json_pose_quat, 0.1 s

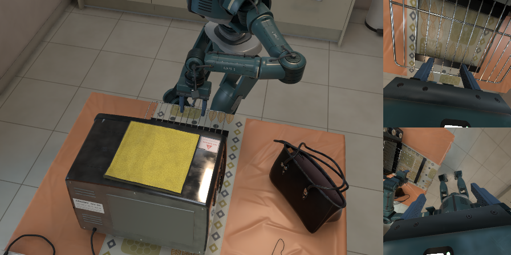R 353 2 1375, 0 0 -100, 0 -100 0, 110. L 372 361 938, 8 7 -99, 71 -70 1, 65. Camera 980 1274 2041, -37 -56 -74, -84 54 2
{"right": {"position": [0.353, 0.002, 1.375], "rotation": [0.001, -1.000, 0.000, -0.001], "gripper": 0.110}, "left": {"position": [0.372, 0.361, 0.938], "rotation": [0.016, -0.921, -0.386, -0.048], "gripper": 0.065}}

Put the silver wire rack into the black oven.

{"right": {"position": [0.352, 0.002, 1.375]}, "left": {"position": [0.376, 0.363, 0.940], "rotation": [0.016, -0.921, -0.386, -0.051], "gripper": 0.045}}
